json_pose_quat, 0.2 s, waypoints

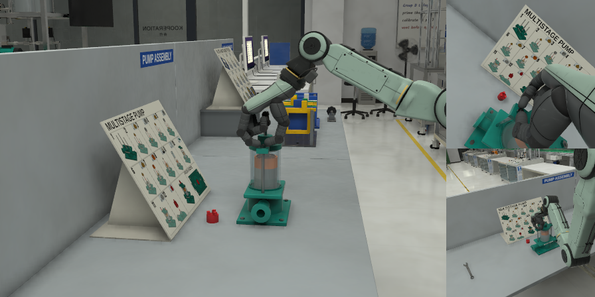R 583 -99 182, -1 0 -100, 100 5 -1, 0, tips 20 42 129, 25 68 131, 8 54 77, -13 51 68. Base. Camera 437 1217 448, 18 -96 -20, -98 -18 -1
{"arm": {"position": [0.583, -0.099, 0.182], "rotation": [0.002, -0.690, -0.724, 0.003], "gripper": 0.000, "thumb": [0.020, 0.042, 0.129], "index": [0.025, 0.068, 0.131], "middle": [0.008, 0.054, 0.077], "ring": [-0.013, 0.051, 0.068]}, "base": [0.000, 0.000, 0.000]}

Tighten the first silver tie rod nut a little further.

{"arm": {"position": [0.584, -0.100, 0.181], "rotation": [0.002, -0.709, -0.706, 0.003], "thumb": [0.028, 0.068, 0.112], "index": [0.030, 0.045, 0.115]}}
